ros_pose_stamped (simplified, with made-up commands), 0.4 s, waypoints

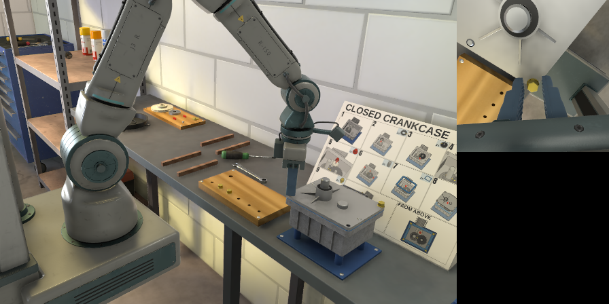R 430 -201 145, 0 0 -100, -79 -62 0, 21. Base. Camera -214 -694 582, 61 68 -40, 75 -66 2
pose: {position: {x: 0.4303, y: -0.2010, z: 0.1449}, orientation: {x: -0.899, y: 0.439, z: -0.001, w: 0.001}}
gripper: {position: 0.0214}
base: {forward: 0.0000, left: 0.0000, turn_left: 0.000}

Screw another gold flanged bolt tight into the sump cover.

pose: {position: {x: 0.4307, y: -0.2010, z: 0.1443}, orientation: {x: -1.000, y: 0.012, z: -0.001, w: 0.001}}
